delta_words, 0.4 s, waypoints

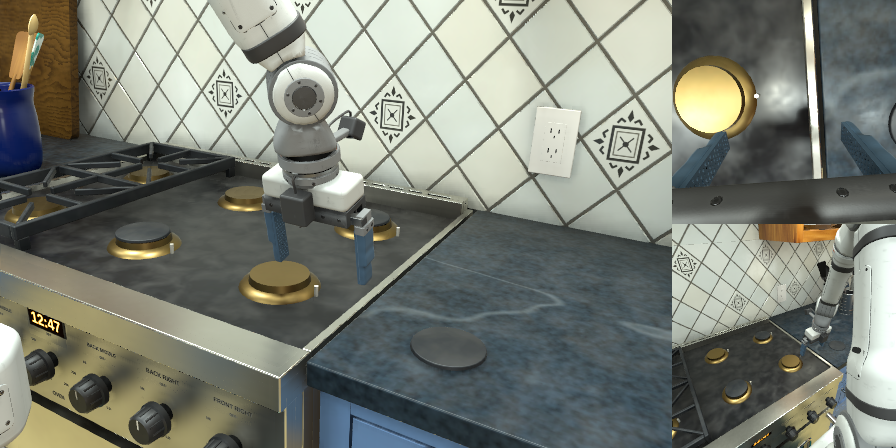R -11 305 677, 11 98 19, 86 0 -50, 110. Camera 369, 1 35 94, 100 -3 0

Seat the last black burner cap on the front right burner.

R right 102 down 9 near 78 tipaway 0
